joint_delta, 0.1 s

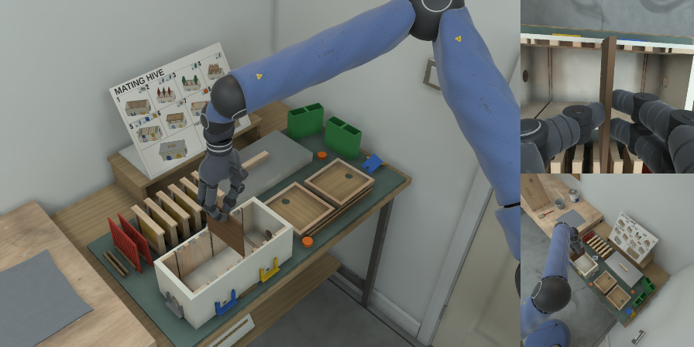R joints 7 129 -33 98 -55 39 83, 469 -853 270, 7 9 -99, 97 23 9, 1, tips 0 -12 176, 15 11 178, -15 11 178. Torso joints 624. Base. Camera 818 -18 1189, -36 -65 -66, -87 49 -1

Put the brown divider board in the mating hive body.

R500497499501501496501499t500513494i500490496m500490496 B500500500
